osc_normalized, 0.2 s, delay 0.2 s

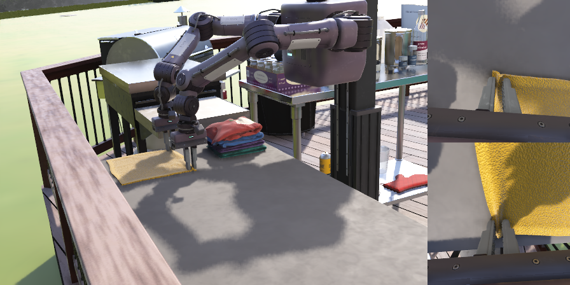R 547 -245 816, 0 0 -100, 100 0 0, 10. L 550 -12 816, 1 0 -100, 100 0 1, 10. Base. Camera 1048 1452 1375, -35 -89 -30, -92 39 -7

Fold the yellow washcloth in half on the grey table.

[0.015, 0.000, 0.000, 0.000, 0.000, 0.000, 0.88, 0.007, -0.001, -0.002, 0.000, 0.000, 0.000, 0.87, 0.000, 0.000, 0.000]
